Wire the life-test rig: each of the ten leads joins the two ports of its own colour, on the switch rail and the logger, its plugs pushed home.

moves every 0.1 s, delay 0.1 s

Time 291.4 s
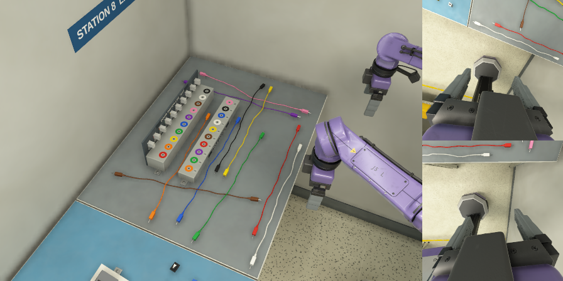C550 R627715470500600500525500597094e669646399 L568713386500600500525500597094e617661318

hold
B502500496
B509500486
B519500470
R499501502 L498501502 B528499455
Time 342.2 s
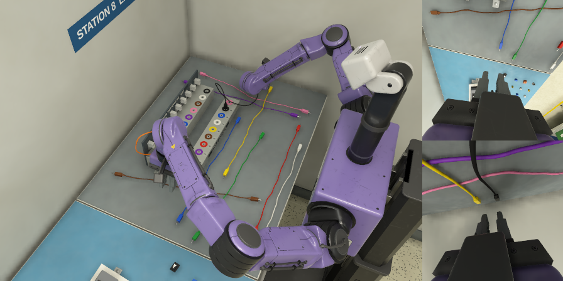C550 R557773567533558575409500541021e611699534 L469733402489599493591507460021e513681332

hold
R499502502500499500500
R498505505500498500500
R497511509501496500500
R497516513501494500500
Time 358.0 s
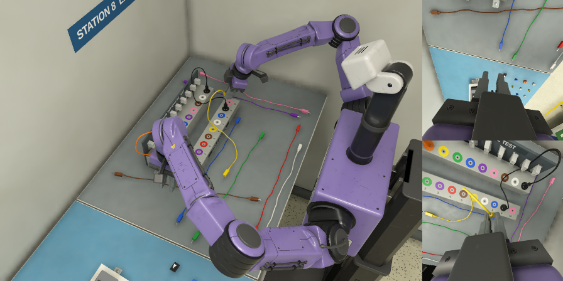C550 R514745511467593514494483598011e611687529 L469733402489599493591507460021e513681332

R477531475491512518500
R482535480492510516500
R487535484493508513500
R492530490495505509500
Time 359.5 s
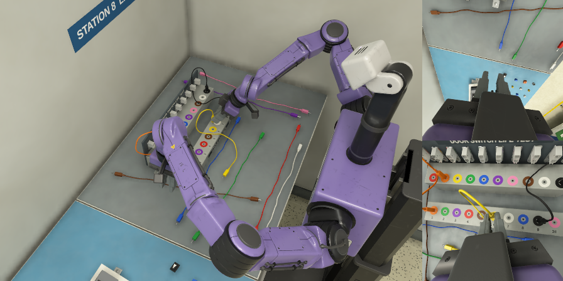C550 R503764499443582509517500599011e605692531 L469733402489599493591507460021e514682332

R500521501e493509502
R500520500e493508501
R500518499
R500517500
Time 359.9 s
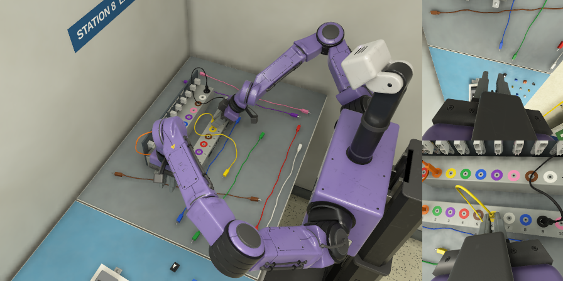C550 R503771500443582510517500599011e603695531 L469733402489599493591507460021e513681332

R500517500
R500519501
R500519501
R500519501
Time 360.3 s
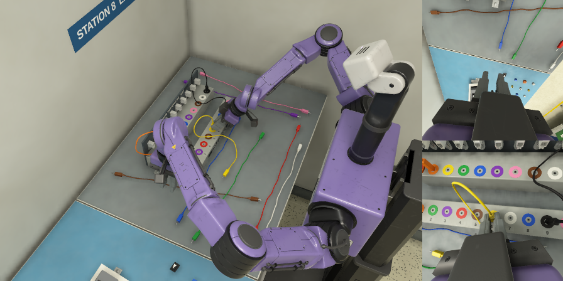C550 R503774499442581511517499599011e602697532 L469732402489599493591508460021e513681332

R500516501
R500510501
R500506501
R500502501
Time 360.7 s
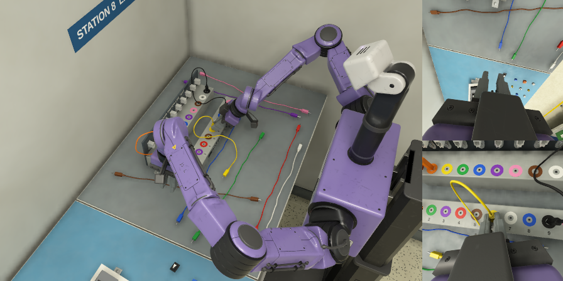C550 R503775499441580511517499599011e602697532 L469732402489599493591508460021e513681332

R500498500
hold
R500498500
hold
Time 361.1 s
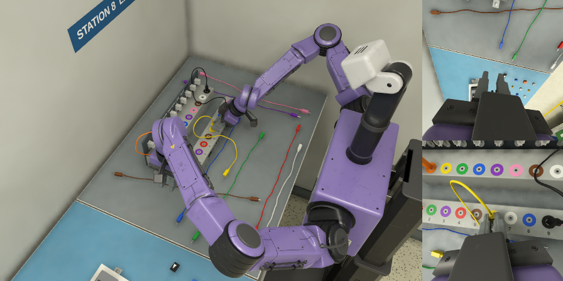C550 R503775499443582510517500599011e602697531 L469733402489599493591507460021e513681332

hold
hold
R501498500500500500510
hold
R501499500
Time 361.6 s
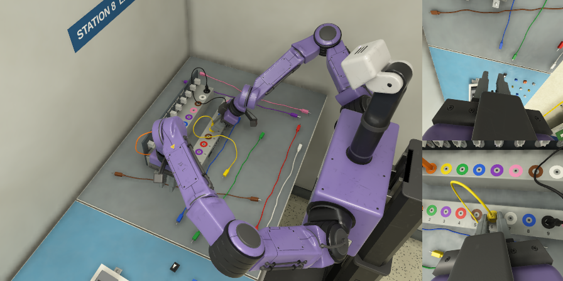C550 R503775500443582510517500599021e602696531 L469733402489599493591507460021e513681332

hold
hold
hold
hold
R502494499
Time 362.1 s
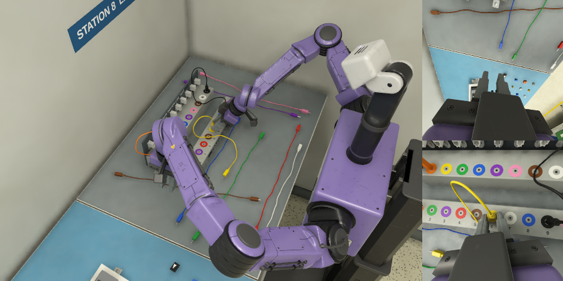C550 R503775500444582510517500599021e602696531 L469733402489599493591507460021e513681332

R503488499500501500500
R505478498499503499500
R506471497498507499500e510489498
R508467495496511498500
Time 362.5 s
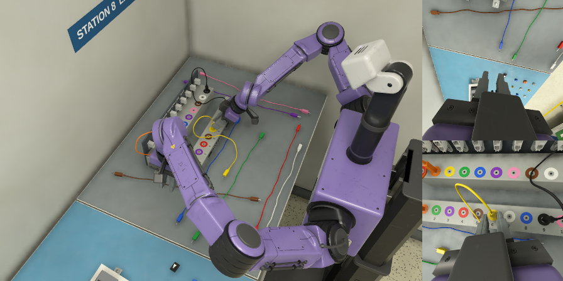C550 R504770499444582510519500598021e603695531 L469733402489599493591507460021e513681332

R508468494494515498500
R508472494492519498500
R507476494491521498500
R507478494490522498500
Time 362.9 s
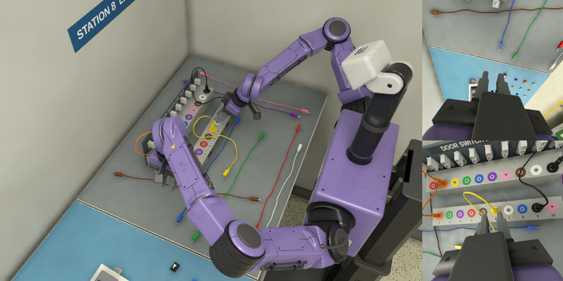C550 R507759497448584514536507593021e606689529 L469732402489599493591507460021e514682332

R506479493489521499500e500486492
R507480491488521500500e502488494
R507481490488520500500e502489494
R508482488488520500500e503488493
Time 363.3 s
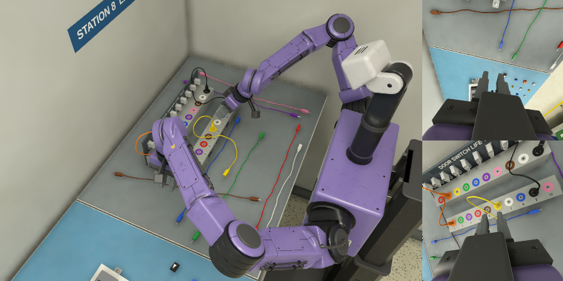C550 R509752495453587515559518579021e606684526 L469733402489599493591507460021e513681332

R508483486487520500500
R508484484486520501500
R508486482486519501500
R508490481485518501500
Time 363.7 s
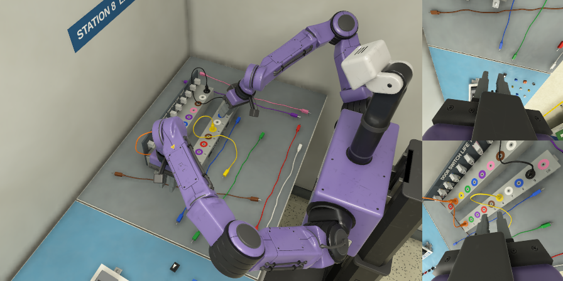C550 R512746489456589512577531556021e608679523 L469733402489599493591507460021e513681332

R508494479484517501500
R508497478483517501500
R507501477482516501500e504501502
R506505477482515501500e503504504
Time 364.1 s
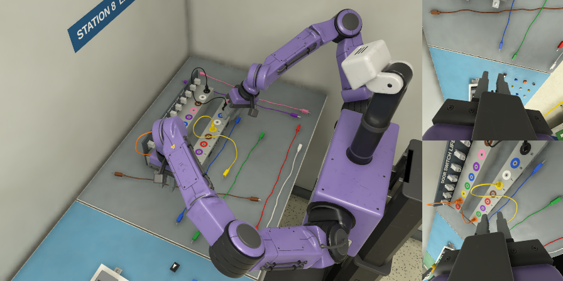C550 R515744483456590505585539536021e609677522 L469733402489599493591507460021e513681332

R505508477481514501500
R504511478480513501500
R504513479479512500500
R503515481479511500500
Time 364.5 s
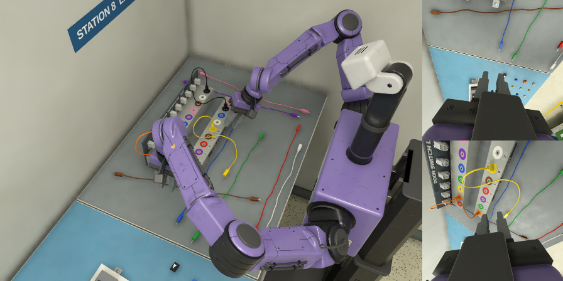C550 R516747475455589492588545511021e610678523 L469733402489599493591507460021e514682332

R502516482479511499500
R501517483479510499500
R500518484478509498500e499520513
R500519485478508498500e499524514
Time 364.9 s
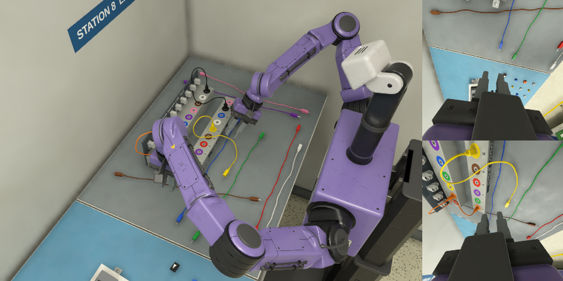C550 R517753468454585474589544485021e610684527 L469733402489599493591507460021e514681332

R500519486477508497500e498526514
R499519487477508496500e498526512
R499519487477507496500
R498520488478506495500
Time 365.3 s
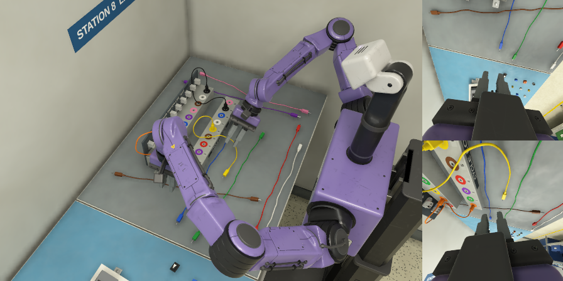C550 R517759464454578458588535468021e609690531 L469733402489599493591507460021e513681332

R498520488478506494500
R498520489478506493500
R498520490478506493500
R498520491480505494500
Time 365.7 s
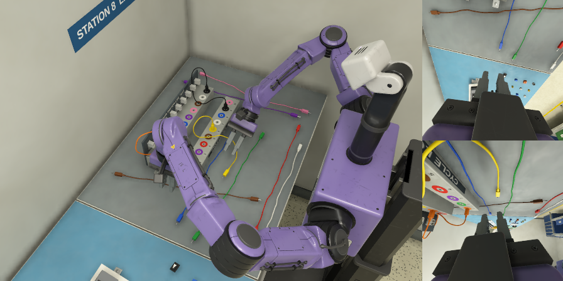C550 R516766459456569442588518455021e608700534 L469733402489599493591507460021e514682332

R498518492482504494500
R499515493487503495500
R499510495491502497500
R499506497495501498500
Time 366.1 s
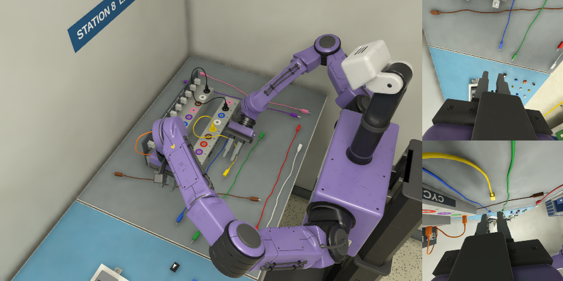C550 R516772457458559431586502449021e606710536 L469733402489599493591507460021e514682332

hold
hold
hold
R500504498
R500510495
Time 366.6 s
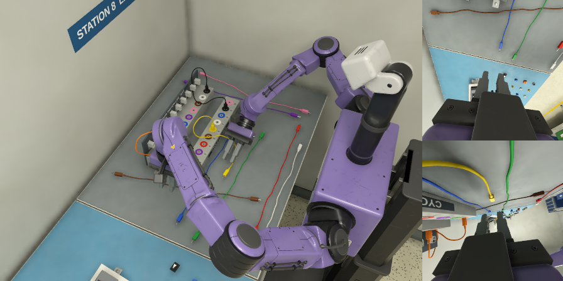C550 R515773456458557430586499448021e606713536 L469733402489599493591507460021e514682332

R499519492501501501500
R497525491
R497525491e486511497
R497521492
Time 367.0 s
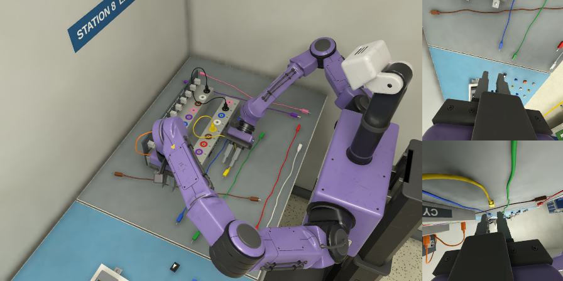C550 R515780454457557430585500448021e601715535 L469733402489599493591507460021e514682332

R498514494
R499510496
hold
hold
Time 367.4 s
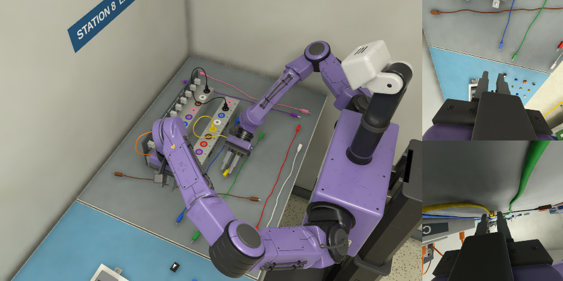C550 R514784452457557430585501448021e599717535 L469733402489599493591507460021e514682332

hold
R500501499500500499479
hold
hold
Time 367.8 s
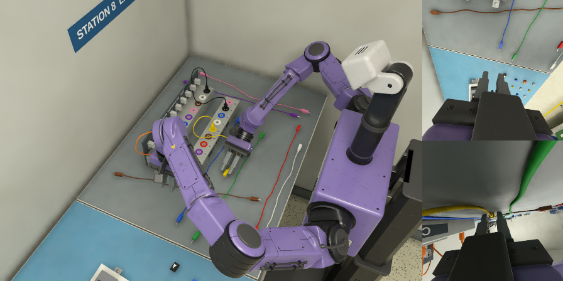C550 R514785452457557430585500448011e599717535 L469733402489599493591507460021e514682332

hold
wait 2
R499497502502499501500
R498491504503498501500
R497480507507496501500
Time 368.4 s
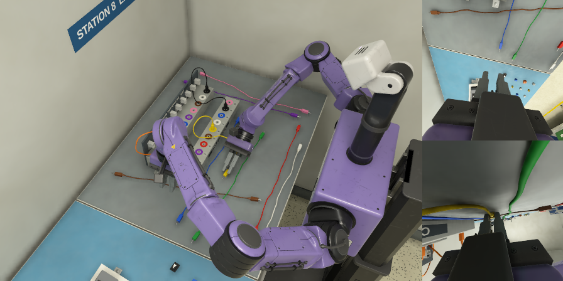C550 R514784452457558431586501448011e599716535 L469733402489599493591507460021e514682332

R496471509510495500500
R495463512514493500500e498464493
R493459513517491500500e498462491
R491457514520489500500e496463489
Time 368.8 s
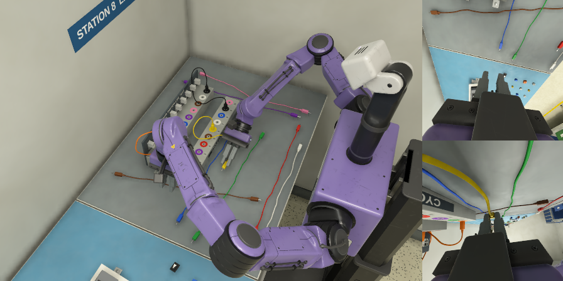C550 R512773456462568437589509456011e599705533 L469732402489599493591507460021e513681332

R490457514521488500500
R488458515521489501500
R487459515521489501500
R485460515521489501500
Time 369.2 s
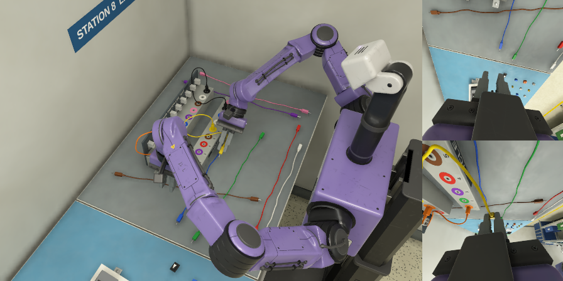C550 R509760460469580449594517470011e597695529 L469733402489599493591507460021e513681332

R484461514521489500500e486473479
R482462514520489500500
R480464515520489500500
R477466516520488501500
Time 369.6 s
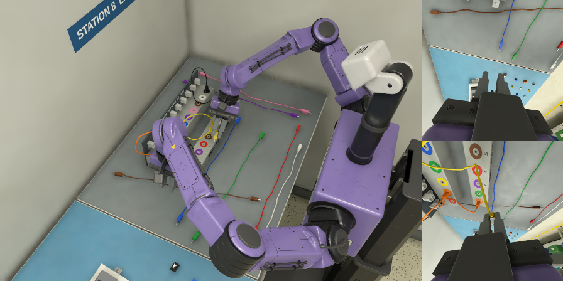C550 R503746465474590466596523487011e593686522 L469733402489599493591507460021e513681332

R475469516521488501500
R472472516521489501500
R470475516521489501500e475490471
R468480516521489501500e473495471
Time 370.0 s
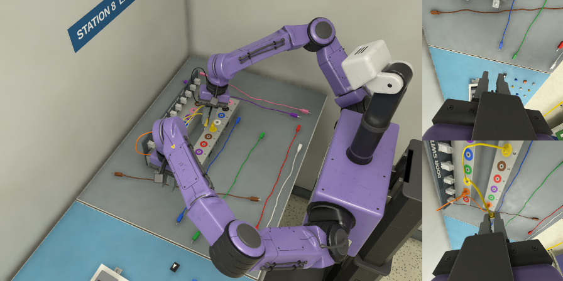C550 R493735472477597488597524509011e584678510 L469733402489599493591507460021e514681332

R466486516521489501500e472499471
R465494516521489501500e472502470
R464501515520489501500e472506471
R465510513521489501500e473510473
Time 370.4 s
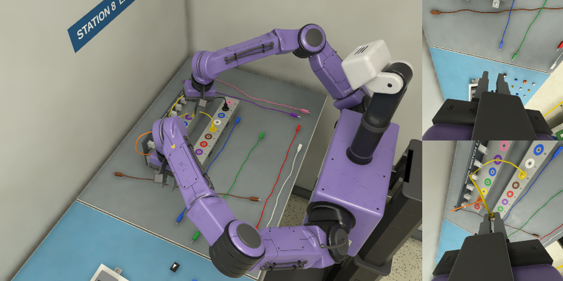C550 R482731477476597508594520528011e574678500 L469733402489599493591507460021e514681332

R467517511521489502500
R471525508521489502500
R475530507520489502500
R480536504520489501500
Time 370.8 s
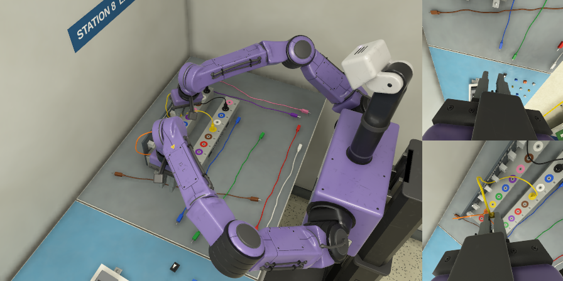C550 R472737480474593526590514542011e567681493 L469733402489599493591507460021e513681332

R485539502520489501500e485515486
R489541500518490501500
R493539500514492501500
R496532500509494501500
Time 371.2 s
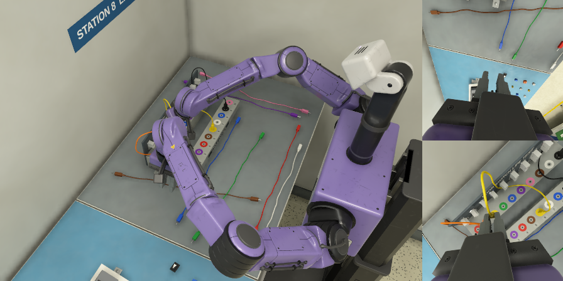C550 R467750481469585543584503555011e561686488 L469733402489599493591507460021e513681332

R498523500
R499513500502498500500
R500505500
hold
